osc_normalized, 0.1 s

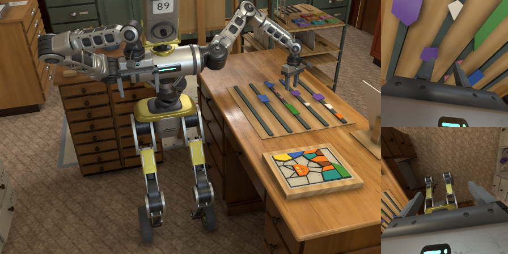R 318 -126 352, 0 0 -100, 0 -100 0, 110. L -56 641 72, 0 0 -100, 33 -94 0, 45. Base. Camera 1485 -179 931, -83 16 -54, 22 97 -5

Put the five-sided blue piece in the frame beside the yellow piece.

[0.000, 0.000, 0.000, 0.000, 0.000, 0.000, -1.00, -0.172, 0.044, -0.006, 0.000, 0.000, -0.106, 0.19, 0.000, 0.000, 0.000]
